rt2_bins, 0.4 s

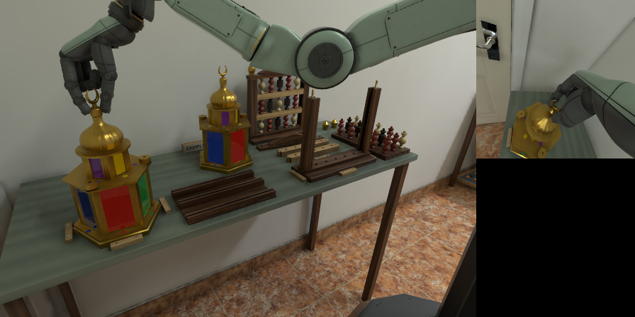R 853 -212 276, 5 19 -98, 97 -23 0, 0, tips 8 41 149, 32 67 150, 8 54 84, -13 50 75. Base. Camera 679 383 423, -16 -89 -43, -98 19 -1

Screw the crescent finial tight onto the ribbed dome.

0 128 128 128 128 128 128 255 133 128 127 124 129 128 128 128 128 128 128 128 128 128 128
